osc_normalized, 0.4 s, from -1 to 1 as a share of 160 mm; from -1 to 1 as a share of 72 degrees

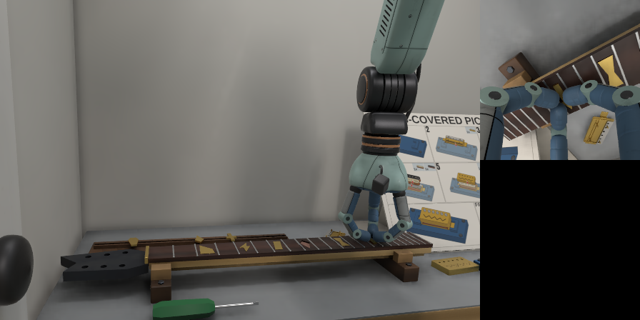R 233 -289 932, 0 0 -100, 97 -26 0, 6, tips 0 -10 132, 11 6 134, -10 4 133. Base. Camera 105 328 1157, 54 -83 -16, -83 -55 3

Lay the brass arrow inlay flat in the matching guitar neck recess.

[0.000, 0.000, 0.000, 0.000, 0.000, 0.000, 0.70, 0.000, -0.062, 0.000, 0.060, 0.034, 0.006, -0.062, 0.039, 0.006, 0.000, 0.000, 0.000]
